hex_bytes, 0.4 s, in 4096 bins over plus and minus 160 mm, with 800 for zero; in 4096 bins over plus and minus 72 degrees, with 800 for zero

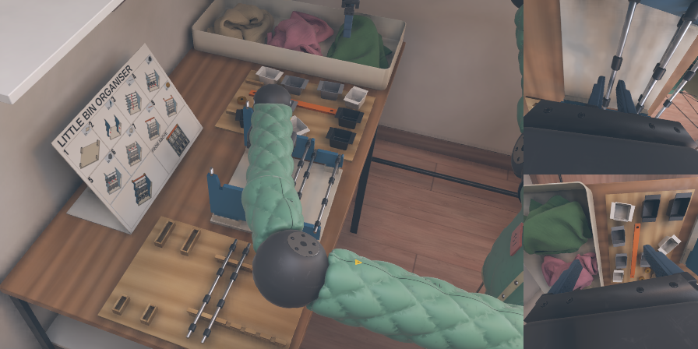R 243 846 1392, 0 100 0, -18 0 -98, 110. L 20 1001 965, 0 100 0, 95 0 -31, 22. Camera 1105, 0 73 69, 100 0 0

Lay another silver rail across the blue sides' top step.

8008008008008008000007F67FD735800800800CD8
